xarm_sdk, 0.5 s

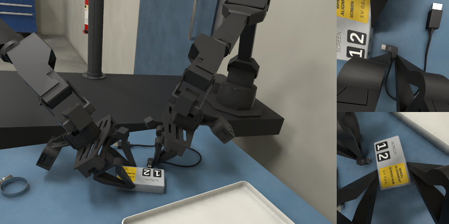R 435 12 17, 19 62 -76, 96 -29 0, 49. L 389 84 15, -14 -21 -97, -95 32 6, 8. Camera 848 -94 363, -84 34 -43, 31 94 14
right.set_servo_cartesian([434.8, 11.6, 16.6, 179.8, -40.8, 73.3])
right.set_gripper_position(636)
left.set_servo_cartesian([388.7, 83.8, 15.5, 176.2, -14.1, -107.7])
left.set_gripper_position(102)

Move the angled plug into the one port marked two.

right.set_servo_cartesian([434.8, 11.8, 16.7, 179.8, -40.8, 73.3])
right.set_gripper_position(507)
left.set_servo_cartesian([388.3, 86.4, 18.3, 177.5, -14.4, -106.1])
left.set_gripper_position(0)
